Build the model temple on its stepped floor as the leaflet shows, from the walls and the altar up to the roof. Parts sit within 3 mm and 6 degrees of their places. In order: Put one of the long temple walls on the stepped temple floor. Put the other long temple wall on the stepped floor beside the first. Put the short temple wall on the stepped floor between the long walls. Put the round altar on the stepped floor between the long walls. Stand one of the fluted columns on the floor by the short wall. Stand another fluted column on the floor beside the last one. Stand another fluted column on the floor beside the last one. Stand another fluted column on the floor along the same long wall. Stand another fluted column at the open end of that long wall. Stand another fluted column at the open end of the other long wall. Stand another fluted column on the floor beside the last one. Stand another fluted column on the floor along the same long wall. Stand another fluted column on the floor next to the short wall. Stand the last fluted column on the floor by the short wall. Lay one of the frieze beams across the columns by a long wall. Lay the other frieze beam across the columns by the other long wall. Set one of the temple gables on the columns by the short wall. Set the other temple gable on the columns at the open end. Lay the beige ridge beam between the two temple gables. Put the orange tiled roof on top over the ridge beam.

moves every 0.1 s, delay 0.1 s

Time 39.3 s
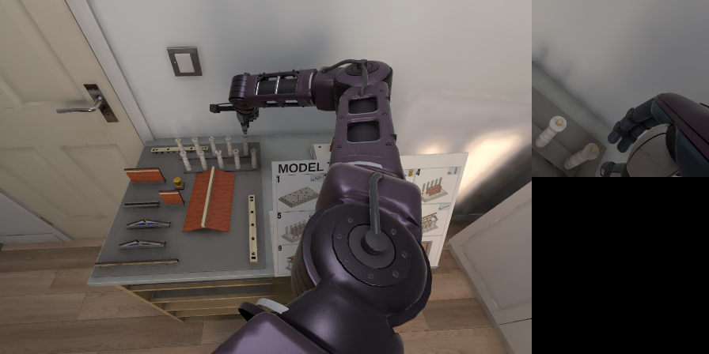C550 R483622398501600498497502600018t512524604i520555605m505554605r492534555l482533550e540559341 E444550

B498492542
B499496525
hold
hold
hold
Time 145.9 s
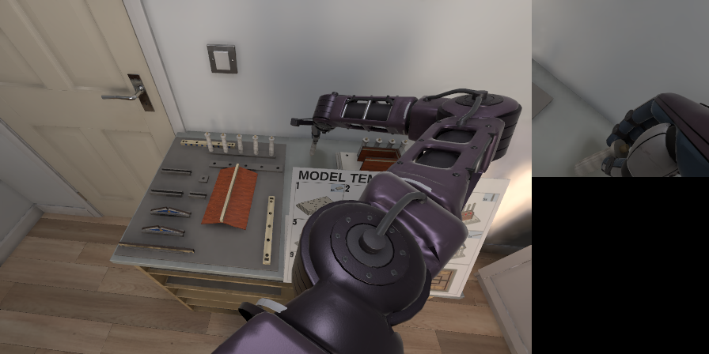C550 R541628392504600503520496598009t513529604i520550605m505550605r492534553l482533548e574560319 E444550

R553502508501509499500
R549502509501508499500e505501493
R543503510501507498500e501504499
R532505509501505498500
R522508507501504499500
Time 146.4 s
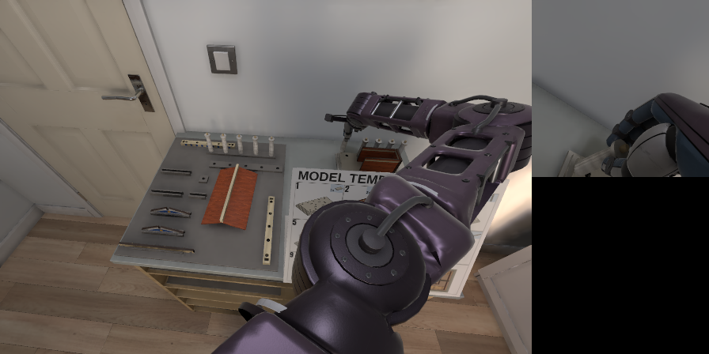C550 R567629397506600504533494594009t513529604i520550605m505550605r492534553l482533548e578560314 E444550

R512506504
R504503501
hold
hold
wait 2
R497500500
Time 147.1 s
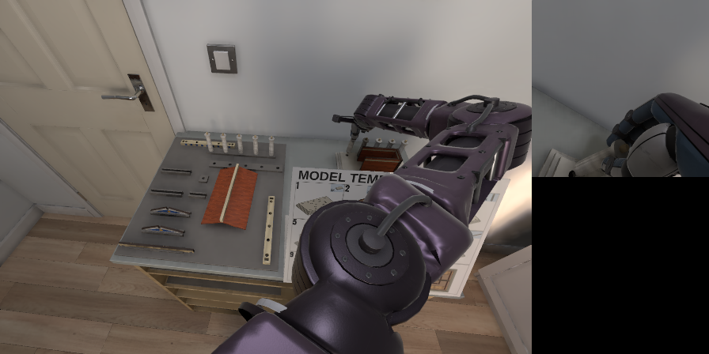C550 R572632399506600505535493593009t513529604i520550605m505550605r492534553l482533548e577560315 E444550

hold
hold
R498499499
hold
hold
R499502497500500499500
